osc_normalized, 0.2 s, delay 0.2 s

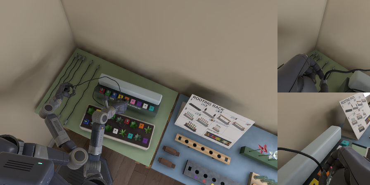R 601 -84 192, 64 30 -70, 41 -91 -2, 2, tips 18 34 107, 18 57 108, 7 45 63, -10 43 56, -22 42 51. L 522 194 240, 60 -51 -61, -65 -76 0, 2, tips 16 -34 107, 18 -58 109, 6 -45 63, -10 -43 56, -22 -42 51. Base. Camera 200 -272 1477, 36 7 -93, 40 -91 8

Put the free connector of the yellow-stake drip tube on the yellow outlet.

[0.000, 0.000, 0.000, 0.000, 0.000, 0.000, 1.00, 0.000, 0.000, 0.000, 0.000, 0.000, 0.000, 0.000, 0.000, 0.000, 0.000, 0.000, 0.000, 0.000, 0.000, 0.000, 0.000, 0.000, 0.000, 0.000, 0.000, 0.000, 1.00, 0.000, 0.000, 0.000, 0.000, 0.000, 0.000, 0.000, 0.000, 0.000, 0.000, 0.000, 0.000, 0.000, 0.000, 0.000, 0.000, 0.000, 0.000]
